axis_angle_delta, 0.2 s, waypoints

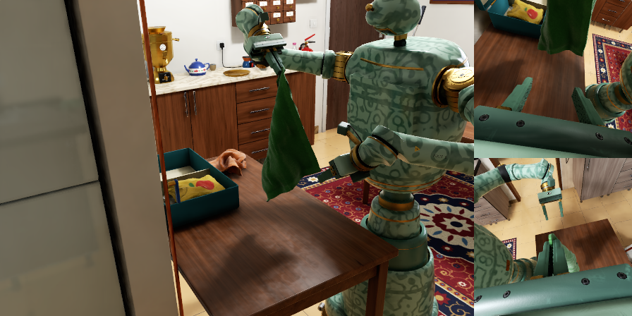R 465 -77 1288, -1 76 -65, 100 1 -1, 4. L 464 178 1047, -1 -77 -64, -100 0 1, 69. Base. Camera 1138 946 1520, -42 -82 -38, -88 47 -5

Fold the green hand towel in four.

right position: 0.0 0.0 0.0; rotation: -0.18 -0.31 0.93 0.3; gripper: 0.0
left position: 0.1 -0.1 0.1; rotation: 0.93 -0.36 -0.02 0.6
base: 0.0 0.1 0.0
